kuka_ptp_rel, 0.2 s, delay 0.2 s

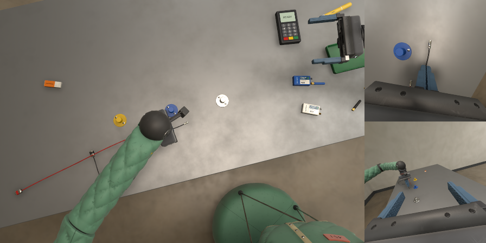R joints 73 43 -56 109 -53 42 -41, 741 -2 1105, 4 99 -13, 100 -3 4, 110. L joints -33 95 39 129 -78 84 -33, 544 444 888, 4 -16 -99, -96 -27 0, 1. Torso joints 483. Camera 425 409 1951, 13 -1 -99, -9 -100 0

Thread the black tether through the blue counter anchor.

R: PTP_REL {A1 -0.05, A2 0.01, A3 0.03, A4 -0.03, A5 0.05, A6 0.03, A7 -0.06}
L: PTP_REL {A1 0.57, A2 -1.84, A3 -0.08, A4 -1.22, A5 -1.75, A6 1.25, A7 3.50}
L: GRIP(0.0)
